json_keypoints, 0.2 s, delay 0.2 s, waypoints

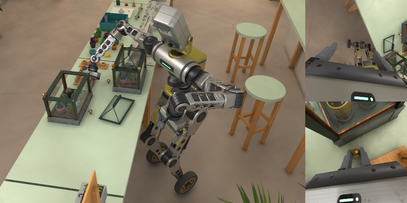R 370 -503 21, 50 29 -82, 50 -87 0, 24. L 419 375 382, 0 -26 -97, 0 -97 26, 110. Base. Camera 1031 1019 1315, -48 -58 -66, -79 61 4
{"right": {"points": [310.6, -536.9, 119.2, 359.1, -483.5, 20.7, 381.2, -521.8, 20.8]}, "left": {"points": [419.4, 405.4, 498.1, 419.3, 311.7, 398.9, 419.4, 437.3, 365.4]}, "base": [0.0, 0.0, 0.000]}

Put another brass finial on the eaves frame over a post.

{"right": {"points": [310.2, -536.9, 122.9, 365.0, -493.9, 24.7, 374.9, -511.3, 24.6]}, "left": {"points": [419.7, 404.1, 498.4, 419.7, 311.0, 398.7, 419.7, 436.8, 365.9]}, "base": [-0.2, 0.0, 0.000]}
